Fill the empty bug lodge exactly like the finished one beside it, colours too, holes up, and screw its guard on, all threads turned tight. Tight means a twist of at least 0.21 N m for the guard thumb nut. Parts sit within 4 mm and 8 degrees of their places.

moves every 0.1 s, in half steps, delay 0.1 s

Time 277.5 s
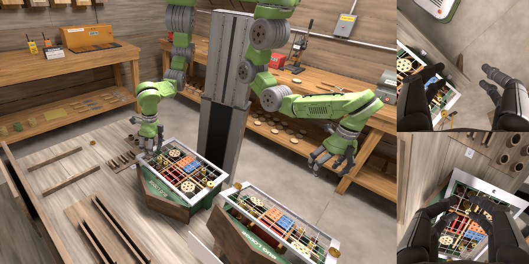C535 R458652434501600499530501595022t518481647i518519647m482519647r482481647e478604507 L619629391500600500600500507069t519543647i518457647m482457647r482543647e584594453

R385500571501478501500
R385500571501478501500
R387502572501476501500
R385502571500476503500
R384500572500478503500
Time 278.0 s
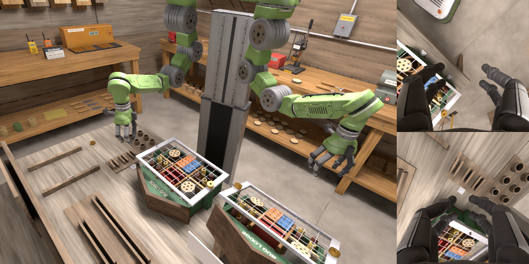C535 R428652452501600499510500600022t518481647i518519647m482519647r482481647e473602513 L619629391500600500600500507069t519543647i518457647m482457647r482543647e584594453

R384500572501478501500
R385500571501478501500
R385500571501478501500
R385500573500478503500
R385502573500476503500e432472497 Le500502500
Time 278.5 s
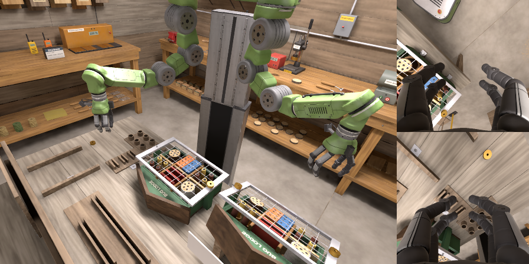C535 R398652470501600500490501599022t518481647i518519647m482519647r482481647e462598512 L619629391500600500600500507069t519543647i518457647m482457647r482543647e584594453

R388514571500478503500
R398532564501480501500
R429572544
R464604523500496503500
R490616510
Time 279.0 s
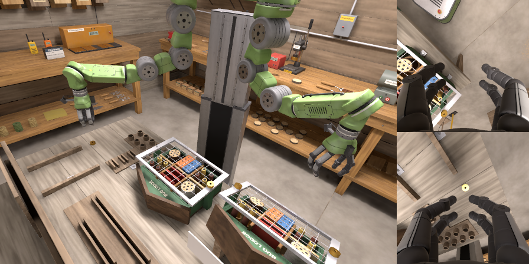C535 R372660486502600500473501596022t518481647i518519647m482519647r482481647e444595512 L619629391500600500600500507069t519543647i518457647m482457647r482543647e584594453

R498602504
R501574501
R501548501
R500522500
R500506500
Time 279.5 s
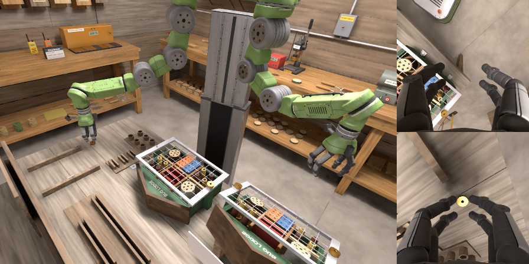C535 R371683487501600500472500596022t518481647i518519647m482519647r482481647e441601511 L619629391500600500600500507069t519543647i518457647m482457647r482543647e584594453

hold
hold
hold
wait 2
R503500500
hold
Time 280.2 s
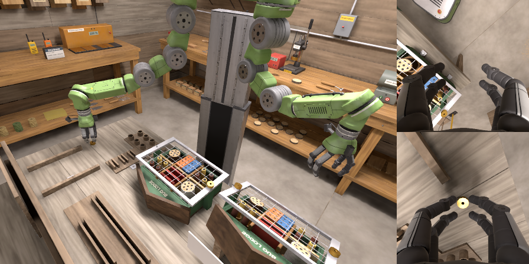C535 R371684487500600500472500596022t518481647i518519647m482519647r482481647e441601511 L619629391500600500600500507069t519543647i518457647m482457647r482543647e584594453

hold
R501498501
hold
R501500501
R501512501
R501524501500498500500
R501530501
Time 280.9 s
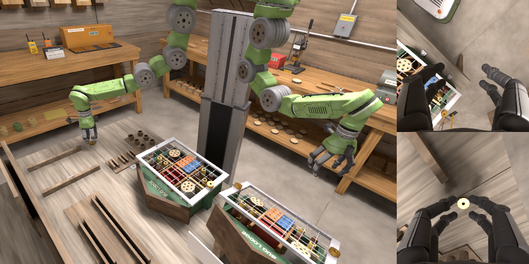C535 R371686487500600500472500596022t518481647i518519647m482519647r482481647e441602511 L619629391500600500600500507069t519543647i518457647m482457647r482543647e584594453

R503528503
R503516503
hold
hold
Rt500503500i500497500m500496500r500503500
Rt500505500i500495500m500494500r500505500
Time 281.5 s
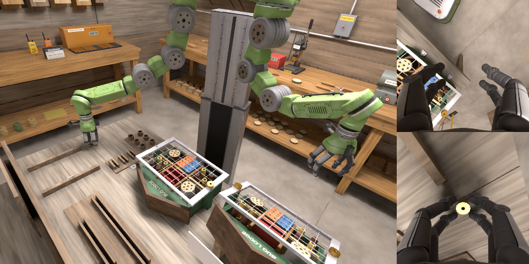C535 R371691487500600500472500596022t518481647i518519647m482519647r482481647e440602511 L619629391500600500600500507069t519543647i518457647m482457647r482543647e584594453

Rt500505500i500495500m500494500
Rt500505500i500495500m500494500r500505500
Rt500505500i500495500m500494500r500505500
R501500501t500505500i500495500m500494499r500505500
Rt500505500i500495500m500494499r500505500
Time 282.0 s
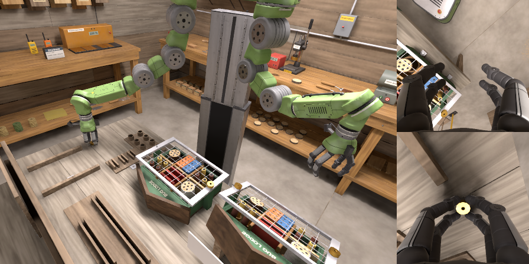C535 R371691487500600500472500596007t518489647i518512647m482510647r482488647e440602511 L619629391500600500600500507069t519543647i518457647m482457647r482543647e584594453

Rt500503500i500494500m500494500r500505500
Rt500505498i500492497m500493497r500507497
Rt500514492i500479488m500480488r500520488
Rt500525485i500466477m500466477r500534478
Rt500526484i500465476m500465475r500535476
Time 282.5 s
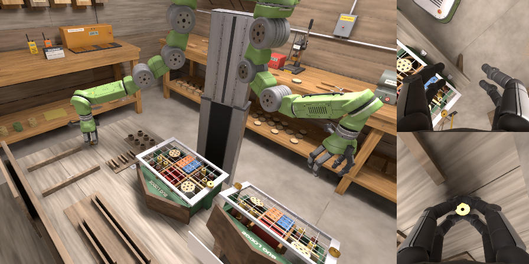C535 R371691487500600500472500596000t519496645i518503644m482502644r482496644e440603511 L619629391500600500600500507069t519543647i518457647m482457647r482543647e584594453

Ri500469478
Rm500468477
hold
hold
R500484500t498520488i500473483m500472482r500529482 L494500500500496500500t500494500i500505500m500505500r500494500
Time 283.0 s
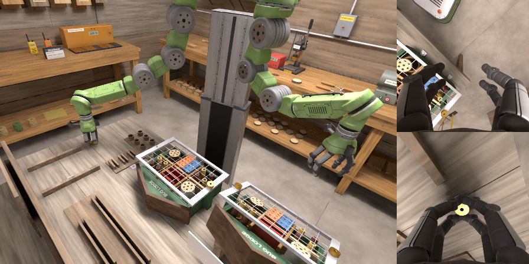C535 R371691487500600500472500596000t520496645i518502644m482501644r482496644e440602511 L619629391500600500600500507069t519543647i518457647m482457647r482543647e584594453

R499466501501500501500t498521487i500472482m500472481r500530481 L485500498500490500500t500489500i500511500m500511500r500489500
R500438503501492501500i500472481m500471480r500531480 L472500496500480500500t500488500i500512500m500512500r500488500
R501414501500484500500r500531479 L461502493500470500500t500488500i500512500m500512500r500488500
R501394501500478500500t499523486i500470479m500470479r500533477 L452502490500464500500t500488500i500513500m500513500r500488500
R506390497500474500500t499524485i500468478m500469477r500534476 L448502488500464500500t500488500i500513500m500513500r500488500
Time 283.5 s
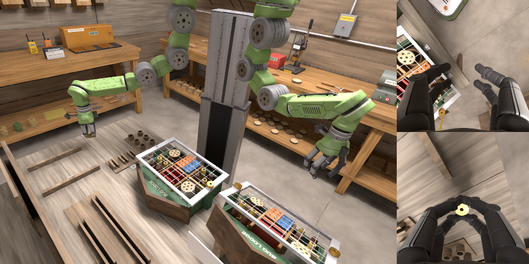C535 R371676487499600500464500593000t520496645i518502644m482501644r482495645e443601512 L612630389500600500597500524041t519528647i518471647m482471647r482529647e581594454

R521398478500472497500 L447504489499462501500t500496499i500507498m500507498r500494499
R536412456500470497500 L445504488499462501500t500488496i500519493m500519493r500482494
R556444434501470499500 L445502488499462501500t500498500i500503500m500503500r500497500
R570474419501470499500 L445504488500462500500t500492498i500511497m500511497r500489497
R576492414500470497500 L448504488500462500500t500503502i500494503m500494503r500505503
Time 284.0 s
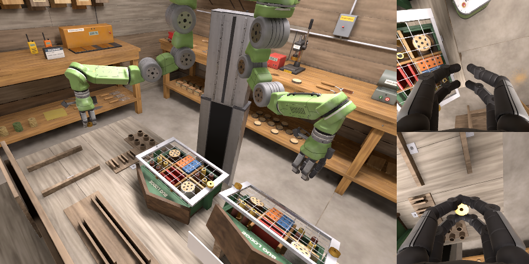C535 R380655476499600500442499581000t520496645i518502644m482501644r482495645e449594510 L597631386501600500583500556012t519515645i518487645m482487645r482514645e576592456

R574498412499470499500 L445502488500462503500m500495502r500504502
R573500414499470499500t498524484 L447502489500462503500
R575500417499472499500 L445502491499462501500
R578498420499472499500 L444502492499462501500e486504497
R584498425499472499500e528494480 L445502494500462500500e489512494
